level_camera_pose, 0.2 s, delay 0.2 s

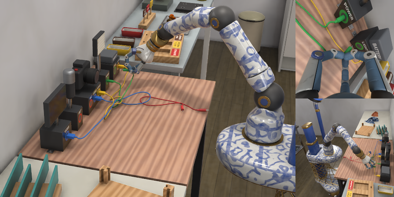R -51 919 1999, -62 78 9, -18 -26 95, 0, tips 0 -9 133, 5 3 130, -8 6 134. Base. Camera 989, 2 47 88, 100 -3 0
R487730750438578509482474595000t500500500i500500500m500500500 B500500500

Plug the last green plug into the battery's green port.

R483735759439578515490473596000t500513491i488493490m517489484
